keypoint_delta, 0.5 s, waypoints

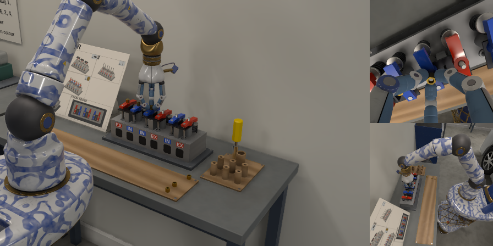R -92 591 1390, 0 100 0, 6 0 -100, 11, tips 0 -14 147, 11 7 147, -12 6 147. Base. Camera 737, 2 43 90, 100 -4 0

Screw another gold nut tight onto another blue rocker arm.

R499500499468499484533499518t500497499i503501499m498502499 B500500500
